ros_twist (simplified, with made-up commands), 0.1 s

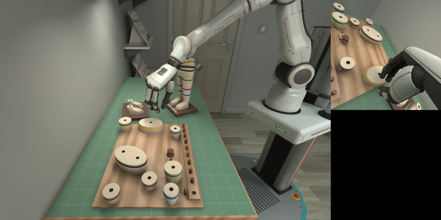R 660 -182 109, 6 -8 -100, 96 29 3, 20, tips 21 46 176, 34 87 178, 9 88 178, -14 57 94, -31 55 84. Base. Camera 910 464 492, -34 -79 -50, -92 39 1

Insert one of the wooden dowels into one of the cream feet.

twist: {linear: {x: -0.069, y: 0.087, z: -0.008}, angular: {x: 0.11, y: -0.02, z: -0.24}}
gripper: {position: 0.022}
thumb: {thumb_x: 0.000, thumb_y: 0.000, thumb_z: 0.000}
index: {index_x: 0.000, index_y: 0.000, index_z: 0.000}
middle: {middle_x: 0.000, middle_y: 0.000, middle_z: 0.000}
ring: {ring_x: 0.000, ring_y: 0.000, ring_z: 0.000}
little: {little_x: 0.000, little_y: 0.000, little_z: 0.000}
cmd_vel: {linear: {x: 0.000, y: 0.000}, angular: {z: 0.00}}
